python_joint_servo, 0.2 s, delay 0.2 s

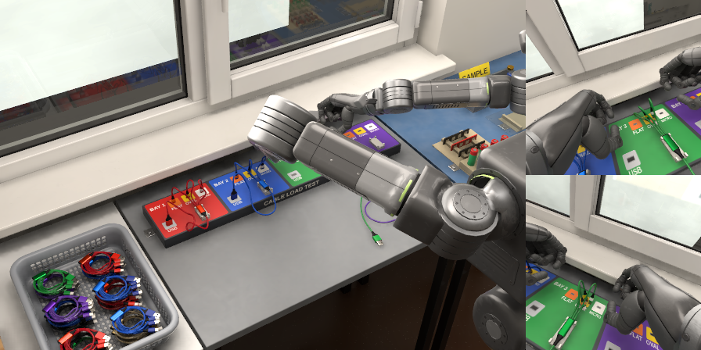R joints 74 19 -84 76 32 -41 78, 647 30 84, 18 40 -90, 97 7 22, 8, tips 18 31 106, 18 64 108, 7 43 75, -10 40 66, -22 39 60. L joints 110 30 -147 83 163 9 -9, 640 171 79, 13 -43 -89, -99 2 -16, 6, tips 17 -32 107, 18 -62 108, 6 -44 74, -10 -40 66, -22 -39 60. Torso joints 243. Base. Camera -456 890 1160, 64 -39 -67, -52 -86 0
right.servo_j([1.283, 0.329, -1.458, 1.324, 0.550, -0.716, 1.363])
right.gripper.move(0.008)
right.move_thumb(0.018, 0.031, 0.106)
right.move_index(0.018, 0.064, 0.108)
right.move_middle(0.007, 0.043, 0.075)
right.move_ring(-0.010, 0.040, 0.066)
right.move_little(-0.022, 0.039, 0.060)
left.servo_j([1.921, 0.529, -2.565, 1.444, 2.847, 0.154, -0.159])
left.gripper.move(0.006)
left.move_thumb(0.017, -0.032, 0.107)
left.move_index(0.018, -0.062, 0.108)
left.move_middle(0.006, -0.044, 0.074)
left.move_ring(-0.010, -0.040, 0.066)
left.move_little(-0.022, -0.039, 0.060)
torso.move(0.243)
base.move(0.000, 0.000, 0.000)

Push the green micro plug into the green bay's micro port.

right.servo_j([1.227, 0.215, -1.477, 1.174, 0.411, -0.614, 1.410])
right.move_thumb(0.018, 0.030, 0.107)
right.move_little(-0.021, 0.039, 0.060)
left.move_thumb(0.018, -0.032, 0.107)
left.move_middle(0.006, -0.043, 0.074)
left.move_ring(-0.010, -0.040, 0.065)
left.move_little(-0.021, -0.039, 0.060)
